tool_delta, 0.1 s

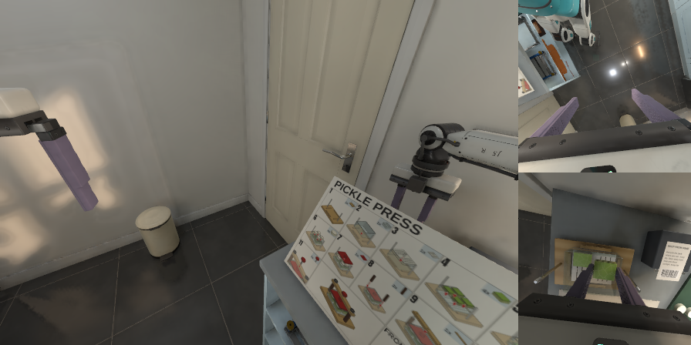R 439 400 396, 4 100 -6, 55 -7 -83, 52. L -345 188 212, 0 100 0, -97 0 -26, 128. Base. Camera 521, 0 51 86, 100 0 0

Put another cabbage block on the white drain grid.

R500500510500500499499 L500500500 B500500500
